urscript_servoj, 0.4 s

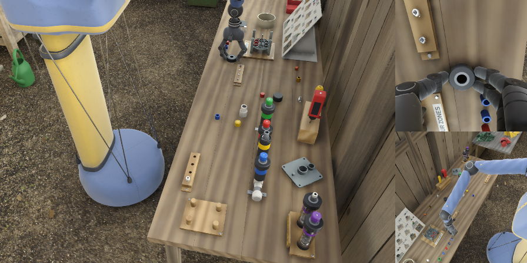R joints 80 -9 -114 77 -66 -6 9, 655 272 25, 1 0 -100, -98 22 -1, 48, tips 0 -36 177, 15 35 178, -15 35 178. Torso joints 868. Base. Camera 720 -1337 1019, -11 70 -70, 99 16 0
servoj([1.3968, -0.1548, -1.9964, 1.3408, -1.1448, -0.0962, 0.1632])
rq_move(175)
set_thumb([0.000, -0.036, 0.177])
set_index([0.015, 0.035, 0.178])
set_middle([-0.015, 0.035, 0.178])
set_torso([0.868])
set_base([0.000, 0.000, 0.0000])

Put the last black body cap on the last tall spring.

rq_move(206)
set_thumb([0.000, -0.014, 0.169])
set_index([0.015, 0.018, 0.173])
set_middle([-0.015, 0.018, 0.173])
set_base([0.000, 0.000, -0.0001])
